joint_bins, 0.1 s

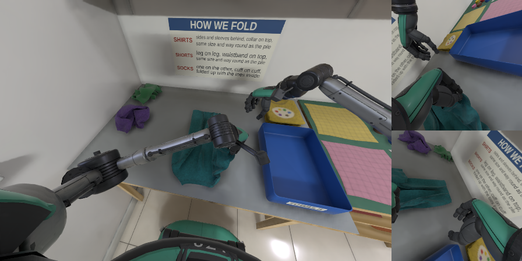R joints 67 50 -58 99 71 -63 2, 563 -157 157, 1 0 -100, 76 65 1, 36, tips 15 22 125, 22 72 126, 4 72 126, -13 73 121, -28 75 109. L joints 47 18 -64 115 24 -83 39, 409 -85 95, 0 0 -100, -82 57 -1, 0, tips 14 -39 125, 21 -50 126, 4 -48 126, -13 -47 122, -27 -49 109. Torso joints 253. Base. Head 9 43. Camera 131 12 522, 64 11 -76, 15 -99 -2

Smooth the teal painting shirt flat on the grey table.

128 128 128 128 128 128 128 94 128 128 128 128 128 128 128 128 128 128 128 128 128 128 128 127 133 130 132 131 129 125 0 128 128 128 128 128 128 128 128 128 128 128 128 128 128 128 128 128 128 128 128 128
